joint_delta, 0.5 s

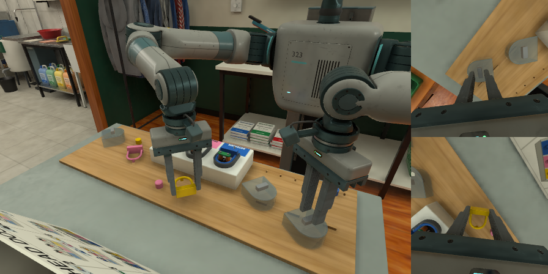R joints 101 30 -102 95 -82 83 12, 634 -135 917, 0 0 -100, 79 -61 0, 51. L joints 97 36 -92 111 -84 90 41, 558 148 934, 0 0 -100, -57 -82 0, 26. Torso joints 634. Camera 971 187 1327, -69 -52 -50, -59 81 -3

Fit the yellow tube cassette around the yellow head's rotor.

R558642564658548586038490 L500500500499500500500500
